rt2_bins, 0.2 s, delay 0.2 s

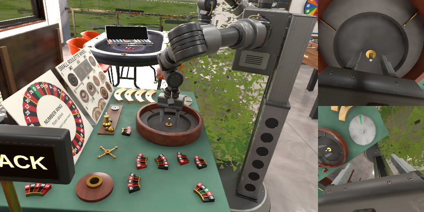R 311 60 322, 0 0 -100, 0 -100 0, 110. L 342 403 41, 0 0 -100, 100 7 0, 56. Base. Camera 89 1257 557, 30 -84 -45, -93 -37 6

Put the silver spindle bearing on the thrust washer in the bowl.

0 128 128 128 128 128 128 0 151 125 142 128 128 128 126 128 128 128
